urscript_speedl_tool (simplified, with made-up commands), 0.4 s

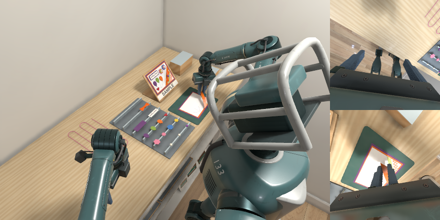R 220 873 1003, 0 100 -2, 97 1 23, 15. L -132 691 363, 0 100 0, 29 0 96, 110. Base. Camera 920, 2 71 70, 100 -2 0

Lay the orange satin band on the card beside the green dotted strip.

right: speedl(in_tool([0.029, 0.000, 0.051, 0.00, 0.00, 0.00]), a=5)
right: rq_move(223)
left: speedl(in_tool([0.000, 0.000, 0.000, 0.00, 0.00, 0.00]), a=5)
left: rq_move(0)
set_base([0.000, 0.000, 0.000])
